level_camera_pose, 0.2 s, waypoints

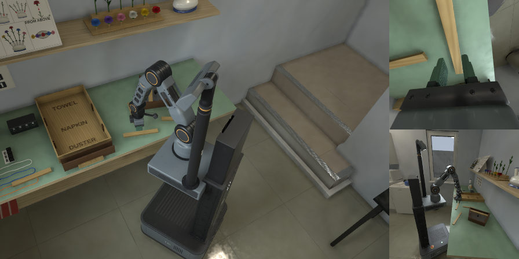R -180 1462 1202, 0 100 0, 27 0 -96, 32. Base. Camera 1534, 8 77 63, 99 -11 0
R455865551500600500527500404032 B500500500

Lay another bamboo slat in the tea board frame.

R455878551499600500527500404038 B499500500
